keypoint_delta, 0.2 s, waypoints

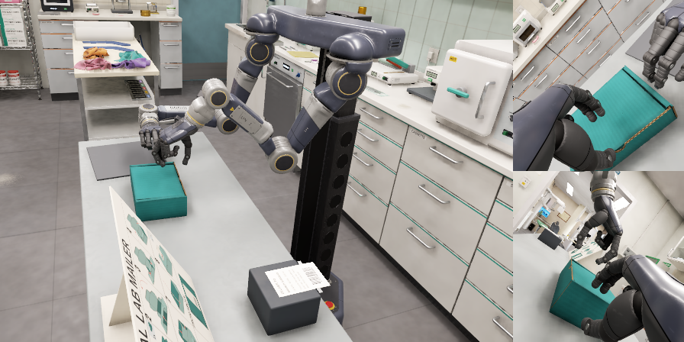R -272 592 1208, 21 69 -69, 21 -72 -66, 44, tips 15 17 125, 24 76 126, 6 76 125, -10 40 66, -21 39 59. L -203 539 1085, -1 100 0, 98 1 19, 47, tips 15 -15 124, 24 -77 125, 6 -78 126, -10 -40 66, -22 -39 60. Base. Camera 1519, 3 46 89, 100 -7 0

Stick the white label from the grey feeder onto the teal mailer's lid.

R495503489499503502501496496t500500500i500500500m500500500r500500501l500500500 L545494466475501496503497502t500491500i500505500m500507500r500500500l500500500 B500500500
